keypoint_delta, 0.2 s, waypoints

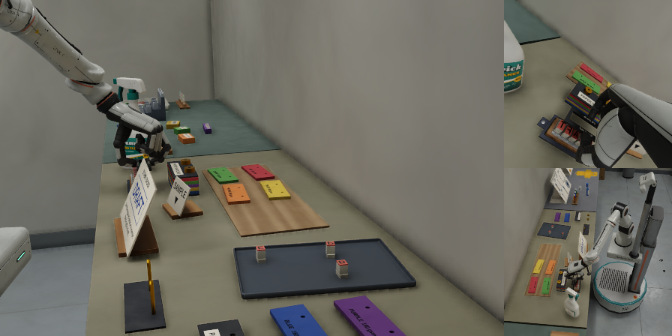R -311 399 1575, 0 100 0, 98 0 22, 20, tips 24 37 154, 24 92 156, 9 64 89, -14 61 80, -31 59 72. Base. Camera 464, -1 25 97, 100 3 0

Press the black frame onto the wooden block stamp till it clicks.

R496504505506499501477501494t501505498i501495498m500500500r500500500l501500500 B500500500
